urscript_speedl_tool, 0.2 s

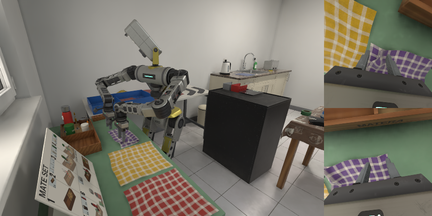R -395 532 1044, -6 100 -4, -63 -1 78, 44. L -263 532 880, -6 100 -3, -62 -1 78, 46. Base. Camera 592, 0 35 94, 100 1 0

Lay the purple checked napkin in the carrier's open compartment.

speedl(in_tool([-0.014, -0.024, 0.003, 0.03, -0.04, 0.00]), a=5) # right
rq_move(137) # right
speedl(in_tool([-0.009, -0.033, -0.011, 0.01, -0.04, 0.18]), a=5) # left
rq_move(148) # left
set_base([0.000, 0.000, 0.00])
